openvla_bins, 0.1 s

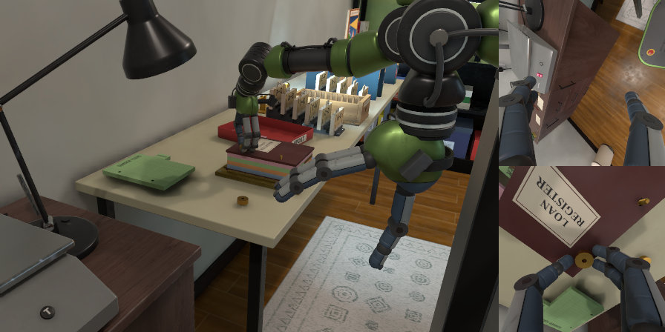R -13 -59 1155, -3 93 38, 39 36 -85, 27, tips 0 -21 144, 12 24 147, -12 22 147. L 101 68 516, -61 70 36, 78 59 18, 126, tips 0 75 145, 12 -74 147, -12 -74 147. Base. Camera 1286, 3 -92 -39

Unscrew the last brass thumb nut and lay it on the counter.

128 128 128 128 165 144 64 128 127 128 128 128 128 128 128 128 128 128 128 128 128 128 255 128 128 128 128 128 128 128 128 128 128 128 128
